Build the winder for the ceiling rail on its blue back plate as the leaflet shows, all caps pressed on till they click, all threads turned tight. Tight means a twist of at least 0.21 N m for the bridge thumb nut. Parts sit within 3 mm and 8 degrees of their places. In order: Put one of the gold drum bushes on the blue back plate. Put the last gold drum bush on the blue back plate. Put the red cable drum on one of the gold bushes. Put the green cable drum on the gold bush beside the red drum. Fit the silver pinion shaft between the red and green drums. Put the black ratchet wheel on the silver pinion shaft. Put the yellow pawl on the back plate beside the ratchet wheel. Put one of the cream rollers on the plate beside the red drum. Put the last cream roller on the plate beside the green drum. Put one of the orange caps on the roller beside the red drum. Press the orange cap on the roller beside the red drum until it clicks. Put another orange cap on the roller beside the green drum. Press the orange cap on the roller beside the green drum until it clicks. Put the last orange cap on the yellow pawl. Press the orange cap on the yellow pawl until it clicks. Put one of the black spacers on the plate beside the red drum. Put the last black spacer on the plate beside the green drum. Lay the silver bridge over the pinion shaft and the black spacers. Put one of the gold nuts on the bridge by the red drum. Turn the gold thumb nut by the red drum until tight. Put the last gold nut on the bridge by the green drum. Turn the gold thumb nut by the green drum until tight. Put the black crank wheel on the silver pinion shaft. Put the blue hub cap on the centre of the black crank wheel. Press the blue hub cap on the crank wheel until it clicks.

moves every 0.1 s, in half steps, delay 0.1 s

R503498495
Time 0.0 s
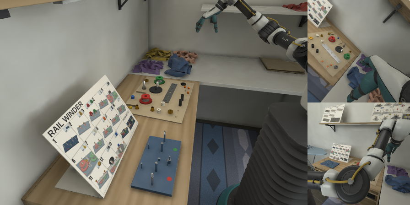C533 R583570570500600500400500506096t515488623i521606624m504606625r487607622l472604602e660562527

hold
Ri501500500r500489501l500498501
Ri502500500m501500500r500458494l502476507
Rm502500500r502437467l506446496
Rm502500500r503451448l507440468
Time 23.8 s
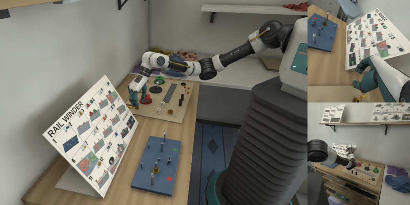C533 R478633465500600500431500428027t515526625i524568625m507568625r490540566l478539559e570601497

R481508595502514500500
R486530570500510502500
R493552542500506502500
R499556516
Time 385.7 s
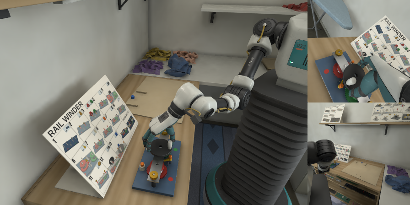C533 R504634384500600500404500473079t515500625i524595626m506593625r490543556l478542551e590610433

R500498502498496502500
R501502504498494500500
R501506504498494500500
R500512502498496500500
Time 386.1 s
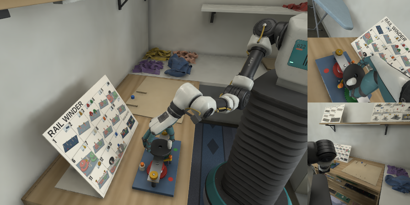C533 R503635385499600499405499470079t514500625i524595626m506593625r490543556l478542551e590611435

R502520500
R504520499
R504514499498500500500
Rt503531499
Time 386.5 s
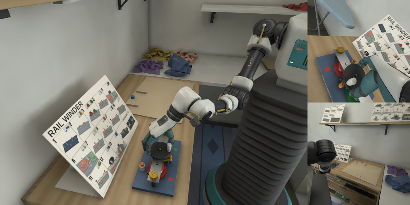C533 R503639384500600498405499469079t514500625i524595626m506593625r490543556l478542551e591612436

hold
hold
hold
R502500500500504502500
R502504500500508502500
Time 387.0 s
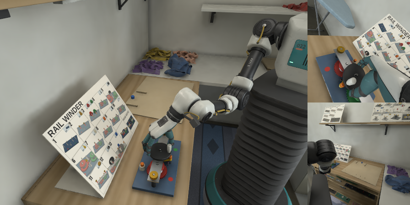C533 R503640384500600498405499469079t514500625i524595626m506593625r490543556l478542551e591613436

R504504499500508500500
hold
hold
Rt501523500i499487501m500490499
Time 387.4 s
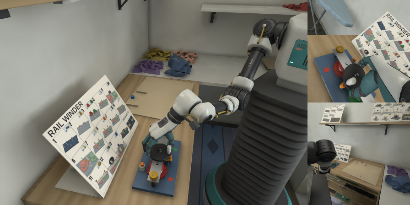C533 R503641384499600498403499474083t514498625i524596626m506595625r490543556l478542551e591613436

Rt500508501i500496501m500497500
Rt500499500i500501500m500501500
Rt500497500i500503500m500503500
Rt500496500i500504500m500505500
Rt501491499i499506500m500512500r500498503l500499502
Rt501493499i500506499m500509500r500499503l501498506
Ri500504499r500498506
Rr500499504l500500502
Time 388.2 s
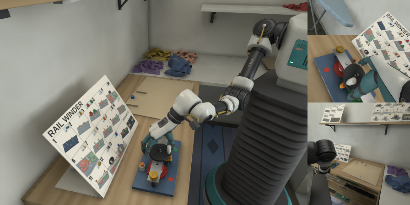C533 R503641384499600498403499474096t515490624i524603625m506605626r490542559l478540554e591613436

Rl500500502
Rr500500502
Rr500500502l501499503
Rr500500502
Rr500500502
hold
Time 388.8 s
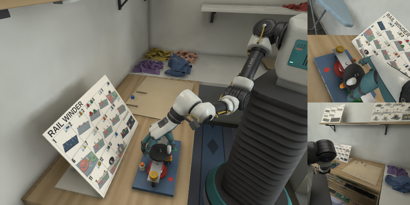C533 R503641384499600498403499474096t515489623i524605625m506606625r490541565l479539560e591613436

hold
R502492500
R502480500
R502464500502500500500
R504448499
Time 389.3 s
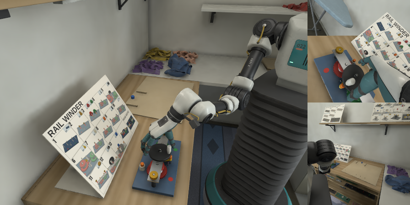C533 R503638384499600498403499474096t515489623i524605625m506606625r490541566l479539560e591612435

R504436499502500500500t500504501i500494501m500495500
R502442500i500493501
R502456502502500500500t500507501i500494500m500495500
R502478502m500495500
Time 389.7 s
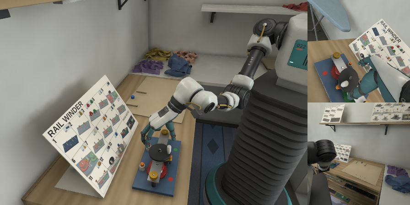C533 R503627384500600499403499474090t515494625i524597626m506601625r490541566l479539560e589608433

R502490500i500499500m500498500
Rt500512501i500494501m500494500r500500498l500501498
Rt500504501i500497501m500497500r500499500l500500499
R503496504t500501499i500497500m500496500r500500501l500500501
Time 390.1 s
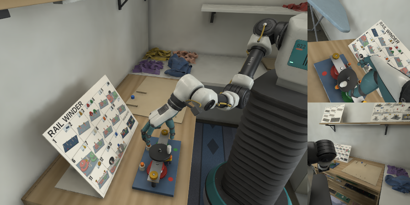C533 R503626384500600500403500474075t515503626i524593626m506595625r490540565l479539559e588608432

R498496521500502500500t500506499i500491499m500488500l500500501
R490498545500506500500r500500501
R479498575500510500500t500510500i500490500m500488500
R473496596500512500500t500510500i500488500m500488500
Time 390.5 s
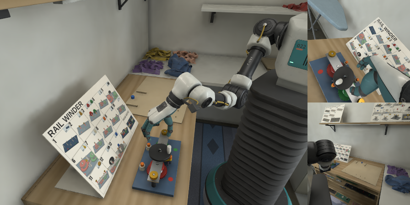C533 R501626393500600500403500478058t516509625i524583625m506582625r490540566l478539560e586611438

R471496607500514500500t499510500i500489500m500489500
R469494609500516500500t500509500i500495500m500495500
R471494607500516500500t500503500i500497500m500498500
R471496607502514500500i500499500m500499500
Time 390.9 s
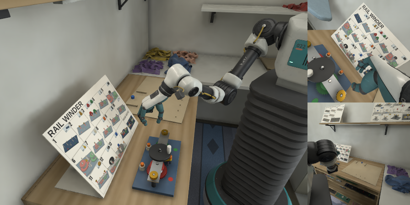C533 R494626413500600499401500487038t515520625i524573625m506573625r490540566l478539560e581614450

R471496607502514500500t500507498i500494499m500495499r500500499l501500499
R469496607500514500500t500501500i500499500m500499500r500500499l501500500
R469496609500514500500t500501500i500501500m500501500r500501500
R469496609500514500500r500500501
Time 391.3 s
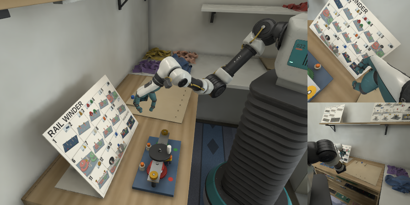C533 R488626436500600500400500497032t515523624i524570625m506570625r490540566l479539559e575615469

R469494609500516502500
R471494607500516502500
R471496607500514500500
R471496607500514500500
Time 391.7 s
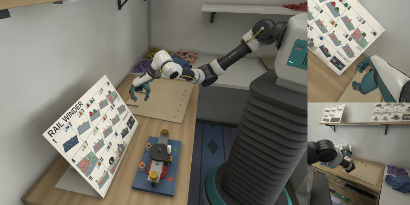C533 R481626459500600500400500508035t515522624i524572625m506572625r490540566l479539560e571611491

R471496607500514500500
R469496607500514500500
R469496609502514500500
R471494609502516500500
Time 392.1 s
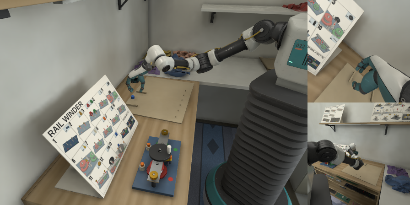C533 R474626482500600500402500518035t515522624i524572625m506572625r490540567l479539560e569601510

R471496607500516502500
R472502601500514502500
R478524579500510500500
R487548553500508500500
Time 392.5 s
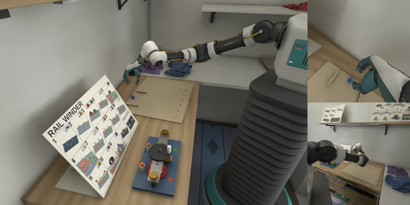C533 R466628505500600500404500529035t515522624i524572625m506572625r490540567l479539560e568590522

R495572525
R501580506
R504570497
R504550497
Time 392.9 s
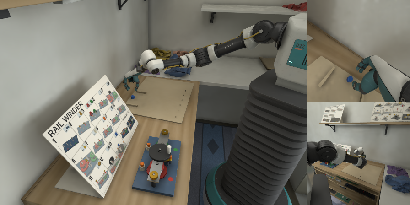C533 R465643509501600499405501531035t515522624i524572625m506572625r490540567l479539560e569595518

R504524499
hold
R502496500
hold
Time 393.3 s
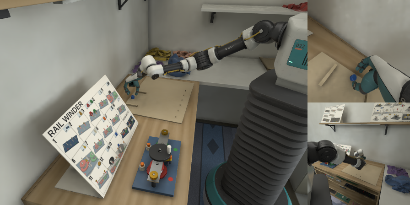C533 R465648509500600500405500531035t515522624i524572625m506572625r490540567l479539560e570598515

hold
R504508499t500503500i500496500m500496500
R504520499t500505500i500498500m500498500r500500499
R504526499t500503500i500497500m500497500
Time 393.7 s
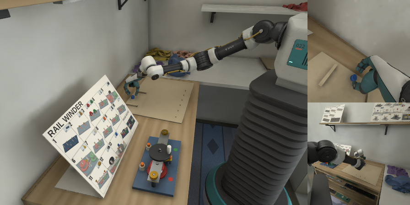C533 R465650509500600500405500531031t515524624i524570625m506570625r490540566l479539560e570599515

R504522499t500504499m500498499
R504512499t500499500m500499500
hold
hold
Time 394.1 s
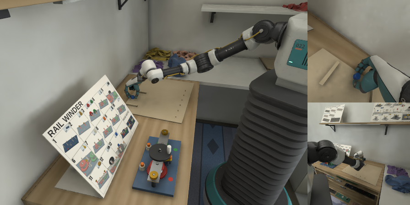C533 R466654508500600500405500531027t515526624i524568625m506568625r490540566l479539560e570601512

Rt500504500i500495500m500495500
hold
Rt500504500i500495500m500495500
Rt500504500i500495500m500495500
Ri500495500m500495500
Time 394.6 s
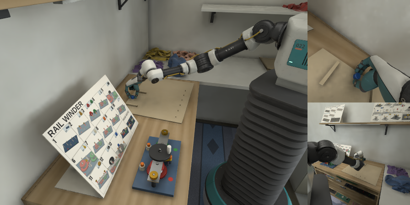C533 R466654508500600500405500531019t515530624i524563625m506563625r490540566l479539560e570601512

Rt500499500i500495500m501500500
Rt500505498i500499499m500498498
Rt501512497i499497499m500496498r500500498l500500498
R502494500t501514496i499496498m499494498r500500497
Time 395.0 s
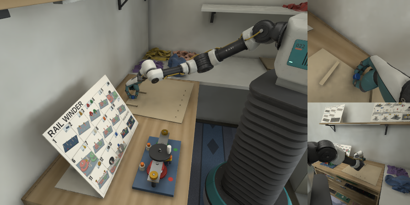C533 R466654508500600500405500531017t515529624i524560626m507562625r490540566l479539560e570601512

R502480500r500500497l501500497
R504458499i499493498m500493498r500500497
R504432499m500493497r500500497l501500498
R504414499t500512497r500500497l500500498
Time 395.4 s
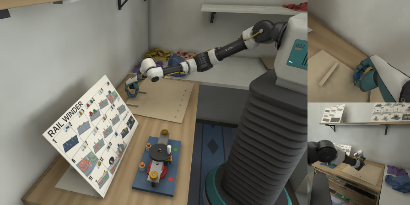C533 R466650508500600500405500531014t516532624i524561625m506561625r490540562l479539556e570600514

R502404500r500500497l500500498
R504408499t501514496l500500498
R504424499r500501498l500501498
R504448499r500501498l500501498
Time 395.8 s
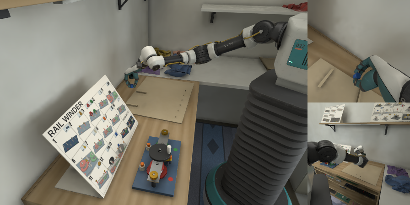C533 R466633508500600500405500531014t515532624i524560626m506561625r490540559l479539554e568591522

R502472500500500500500
hold
Ri498493497r499501499l500501499
hold
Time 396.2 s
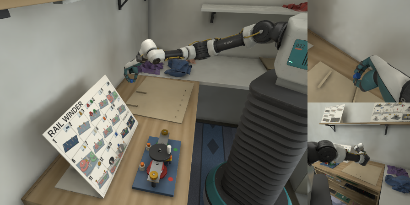C533 R466626509500600500405500531014t515532624i524560626m506561625r491541557l479540552e568587524

hold
Rr500502499
hold
hold
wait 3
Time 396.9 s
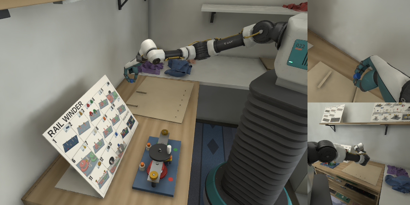C533 R466626508500600500405500531014t515532624i523560625m506561625r490543556l478541551e568587524

R510496478500494500500
R518496454500488500500
R525496426500482500500
R530496409500478500500
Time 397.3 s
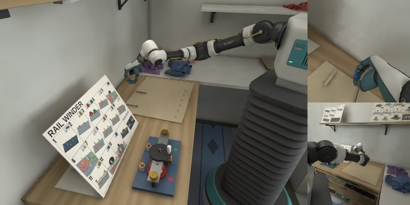C533 R468626500500600500403500523014t515532624i523560625m506561625r490543556l478541551e568589523

R534496396498474502500
R535496394498472502500
R535496392500472500500
R533496392500472500500
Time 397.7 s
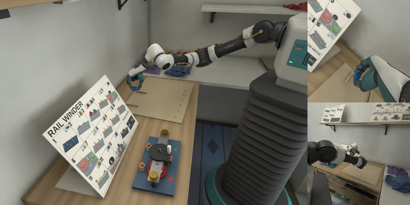C533 R474626481499600499400499507014t515532624i523560625m506561625r490543556l478541551e569595519

R533498392500472500500
R533498394498472500500
R535496394498472500500
R536496396500472500500
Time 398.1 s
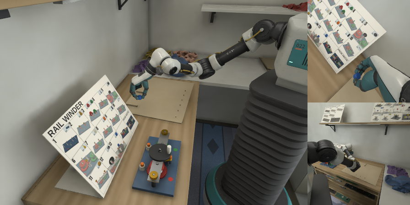C533 R481626458499600499401499486014t515532624i523560625m506561625r490543556l478541551e570606503

R535496394500472500500
R533496392498472502500
R533496394498472502500
R535498394500472500500
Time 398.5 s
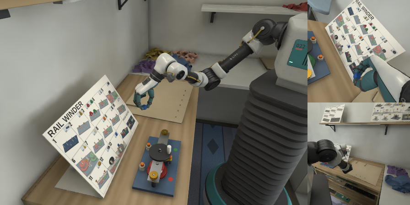C533 R488626436498600498406498466014t515532624i523560625m506561625r490543556l478541551e573613485

R536496396500474500500
R536496396498474502500
R535496394498472502500
R535498394500472502500
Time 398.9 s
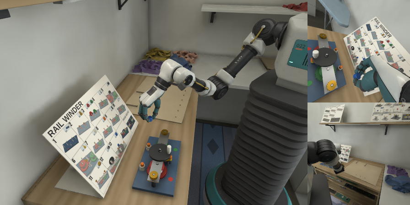C533 R495626414498600498414497448014t515532624i523560625m506561625r490543556l478541551e577615465

R533496394500472502500
R534498396498474502500
R530508409498476502500
R527520426498480500500
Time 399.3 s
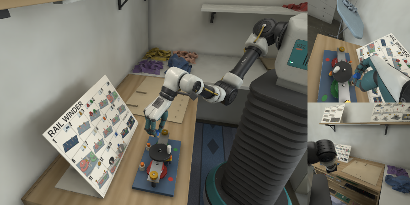C533 R502627389497600497428496431014t515532624i523560625m506561625r490543556l478541551e582612445

R518528454498488500500
R509532480
R503522495
hold
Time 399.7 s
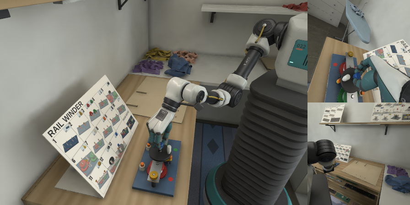C533 R504633383498600497432496427014t515532624i523560625m506561625r490543556l478541551e584612442

hold
hold
R504502501500500502500
R504510501502500502500
R504512501
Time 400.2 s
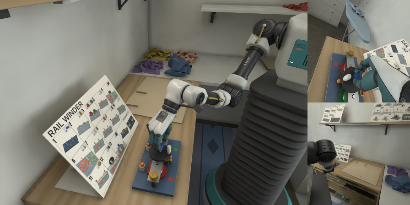C533 R504635383497600497431496427014t515532624i523560625m506561625r490543556l478541551e585613442

R502508500
R502504500
hold
hold
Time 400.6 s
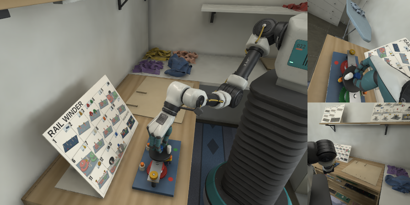C533 R504637383497600497431496427014t515532624i523560625m506561625r490543556l478541551e586613442

hold
R502502500
R502506500
hold
hold
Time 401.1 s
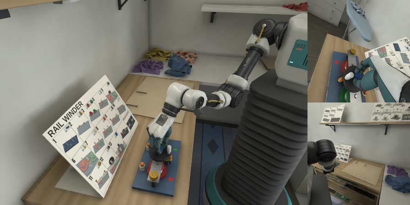C533 R504638383497600497431496427014t515532624i523560625m506561625r490543556l478541551e586613442

hold
Rt500507498i500497499m500497499
Rt499500500i500499500m500499500
Rt500498500i500502500m500502500
Rt500496500i500504500m500504500
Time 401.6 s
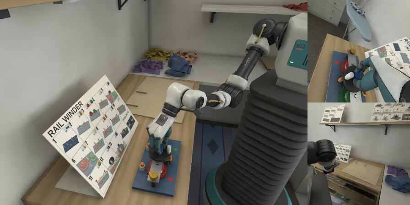C533 R504638383497600497431496427016t515530624i524561625m506561625r490543556l478541551e586613442

Rt500496500i500505500m500505500
Rt500497500
Ri500503500m500502500r500498504l500500503
Rm500501500r500499504l500499503
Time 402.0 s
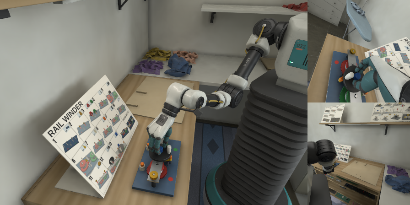C533 R504638383497600497431496427025t515526624i524566625m506567625r490542557l478541552e586613442

Rm500501500r500498507l501498506
hold
R502490500502500500500r500500503l500500503
R502480500504500497500r500500502l500500502
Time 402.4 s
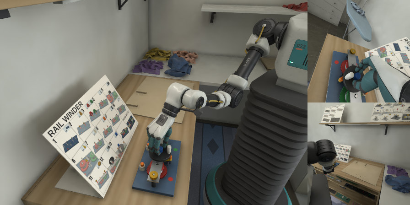C533 R504638383497600498431496427026t515526624i524567625m506567625r490540563l479539557e586613442

R502474500r500500502
R502474500504500497500
R502480500r500500501l500500501
R502486500
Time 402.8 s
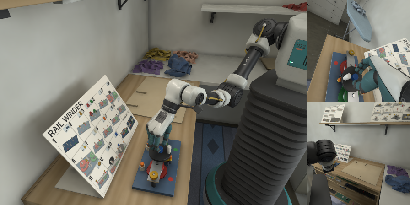C533 R504633383499600500431499427026t515526624i524567625m506568625r490541565l479539559e584611441

hold
hold
Rt500505500i500496500m500495500
hold
R502496500t500505500i500495500m500495500
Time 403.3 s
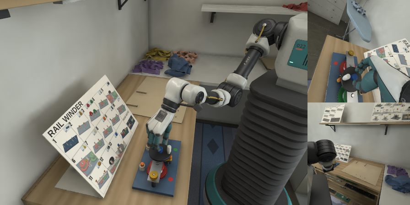C533 R504633383499600500431500427021t515529624i524565625m506565625r490541566l478539560e584611440

Rt500504500i500495500m500495500
Rt500504500i500495500m500495500
Rt500504500i500495500m500495500
Rt500504500i500495500m500495500
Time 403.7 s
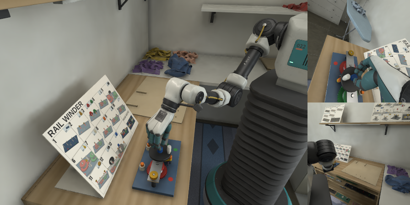C533 R504633383499600500431500427011t515533624i524560625m506559626r490541566l478539560e584611440

Rt500504500i500495500m500495500
Rt500504500i500495500m500494500
Rt500504500i500495500
Rt500505500
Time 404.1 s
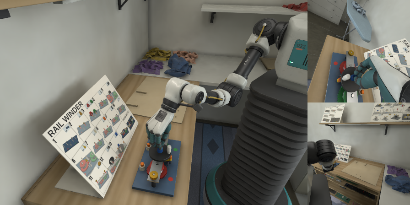C533 R504633383499600500431500427000t515539624i524553626m506552626r490541566l478539560e584611440

Rt500503499i499498499m500498499
Rt501512496i498494498m500494497r500500499l501500498
R504498499t502520491i497490496m499490494r500500497
Rt501513495i498493497m499494496l501501497
